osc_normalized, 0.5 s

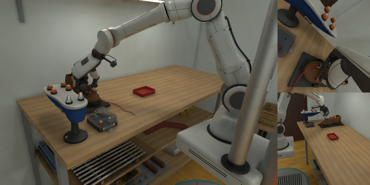R 609 406 85, 34 -23 -91, 23 96 -16, 0, tips 24 57 155, 26 76 157, 9 62 97, -14 57 87, -30 57 78. Base. Camera -269 726 445, 75 -55 -37, -58 -82 4

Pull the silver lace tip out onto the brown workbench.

[-0.015, 0.004, 0.038, 0.000, 0.000, 0.000, 1.00, 0.000, 0.000, 0.000, 0.000, 0.000, 0.000, -0.006, 0.003, -0.001, -0.001, 0.008, -0.001, 0.000, 0.003, -0.001, 0.000, 0.000, 0.000]
